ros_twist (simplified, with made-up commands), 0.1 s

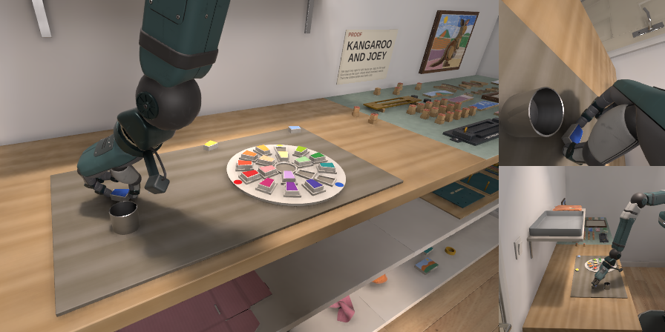R 614 312 22, 38 -20 -90, 52 85 3, 14, tips 15 27 125, 15 69 125, 6 44 67. Base. Camera 134 352 318, 74 -46 -48, -51 -86 4

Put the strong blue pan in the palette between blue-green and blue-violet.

twist: {linear: {x: -0.004, y: 0.007, z: -0.002}, angular: {x: -0.22, y: -0.50, z: 0.38}}
gripper: {position: 0.000}
thumb: {thumb_x: -0.002, thumb_y: -0.010, thumb_z: -0.001}
index: {index_x: 0.000, index_y: 0.000, index_z: 0.000}
middle: {middle_x: 0.000, middle_y: 0.000, middle_z: 0.000}
cmd_vel: {linear: {x: 0.000, y: 0.000}, angular: {z: 0.00}}
